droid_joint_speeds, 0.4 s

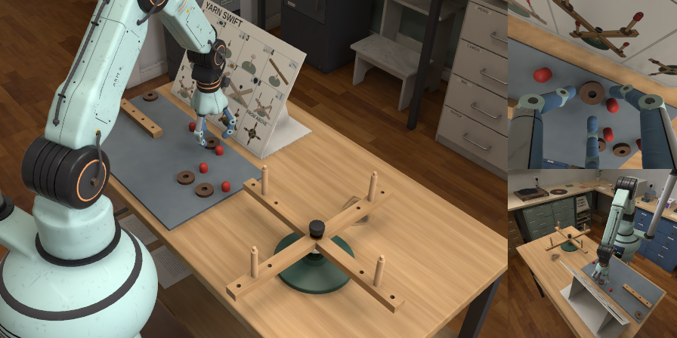R joints -7 37 104 0 35 119, 488 67 46, -1 1 -100, -37 -93 -1, 58, tips 0 -37 147, 32 19 146, -32 19 146. Torso joints 317. Base. Camera -504 -771 1039, 62 44 -65, 57 -82 -1

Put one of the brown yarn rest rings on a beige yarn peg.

[0.00, 0.12, -0.02, 0.00, -0.10, 0.00, 0.59, 0.000, 0.000, 0.000, 0.000, 0.000, 0.000, 0.000, 0.000, 0.000, 0.000, 0.000, 0.000, 0.000]
